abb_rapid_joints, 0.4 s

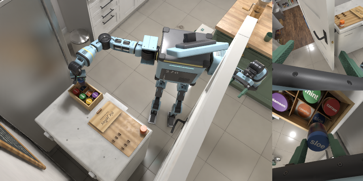R joints 106 102 -92 78 -95 96 -41, 227 -741 1030, -13 -3 -99, 29 -96 -1, 49. L joints 22 62 59 141 -65 95 -15, 268 338 1285, 67 -55 -50, -74 -54 -39, 110. Torso joints 495. Base. Camera 1090 -185 2589, -48 -6 -88, -17 98 2
T_ROB_R: MoveAbsJ [105.6,101.9,-92.0,78.2,-95.3,96.5,-40.8], vmax, fine, tool0;
T_ROB_R: g_MoveTo 49.1;
T_ROB_L: MoveAbsJ [22.2,61.7,58.7,140.7,-65.4,94.7,-15.1], vmax, fine, tool0;
T_ROB_L: g_MoveTo 110.0;
Set_torso [495.3];
Set_base [0.0,0.0,0.0];

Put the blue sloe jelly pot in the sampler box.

T_ROB_R: MoveAbsJ [105.1,101.8,-91.7,76.6,-95.8,96.3,-42.3], vmax, fine, tool0;
T_ROB_R: g_MoveTo 39.4;
T_ROB_L: MoveAbsJ [22.2,61.7,58.7,140.7,-65.3,94.7,-15.0], vmax, fine, tool0;
Set_base [-0.1,-0.1,0.0];
